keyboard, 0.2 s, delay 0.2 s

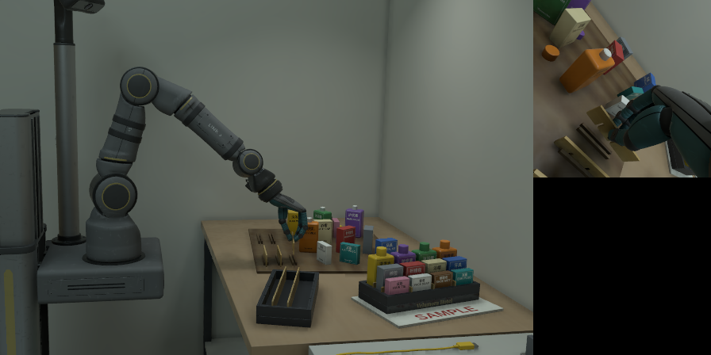R 75 400 1562, 6 99 -8, 99 -5 9, 0, tips 13 33 104, 18 46 105, 3 45 105. Base. Camera 470, 0 16 99, 100 -2 0

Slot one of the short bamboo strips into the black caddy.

> r1 s1 x1
